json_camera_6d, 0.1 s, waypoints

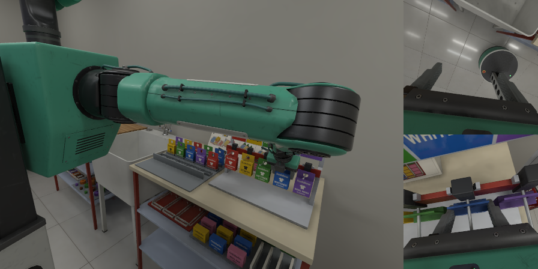R 346 165 775, 30 67 68, 79 22 -57, 62. L -756 -229 1019, -5 96 27, 92 15 -35, 110. Base. Camera 481, 6 -96 -28
{"right": {"position": [0.346, 0.165, 0.775], "rotation": [0.531, -0.707, 0.467, 0.793, 0.220, -0.569], "gripper": 0.062}, "left": {"position": [-0.756, -0.229, 1.019], "rotation": [0.382, -0.235, 0.894, 0.923, 0.153, -0.354], "gripper": 0.110}, "base": [0.000, 0.000, 0.000]}

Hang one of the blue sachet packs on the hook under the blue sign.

{"right": {"position": [0.346, 0.165, 0.775], "rotation": [0.528, -0.709, 0.467, 0.792, 0.214, -0.571], "gripper": 0.067}, "left": {"position": [-0.756, -0.229, 1.019], "rotation": [0.381, -0.235, 0.894, 0.923, 0.156, -0.353], "gripper": 0.110}, "base": [0.000, 0.000, 0.000]}
